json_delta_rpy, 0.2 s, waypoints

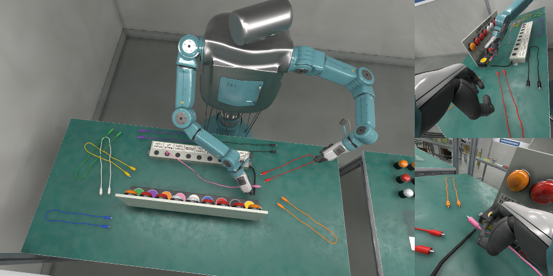R 525 113 54, -11 41 -90, 96 29 1, 0, tips 18 39 106, 19 51 107, 7 45 62. L 372 400 189, -17 -20 -97, -76 65 0, 10, tips 18 -29 106, 18 -65 108, 6 -43 74. Base. Camera 853 -107 1293, -42 -2 -91, -11 99 3

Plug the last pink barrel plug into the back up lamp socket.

{"right": {"position": {"x": 6.3, "y": -25.0, "z": 20.3}, "rotation": {"roll": -8.2, "pitch": -2.0, "yaw": 14.6}, "thumb": {"thumb_x": 3.0, "thumb_y": 23.5, "thumb_z": -17.5}, "index": {"index_x": 5.0, "index_y": -21.5, "index_z": -17.5}, "middle": {"middle_x": 0.0, "middle_y": 0.0, "middle_z": 0.2}}, "left": {"position": {"x": -0.1, "y": -0.1, "z": 0.0}, "thumb": {"thumb_x": 0.0, "thumb_y": 0.6, "thumb_z": 0.3}, "index": {"index_x": 0.0, "index_y": 0.4, "index_z": -0.1}, "middle": {"middle_x": -0.1, "middle_y": -0.1, "middle_z": 0.3}}, "base": {"forward": 0.0, "left": -0.2, "turn_left": 0.0}}
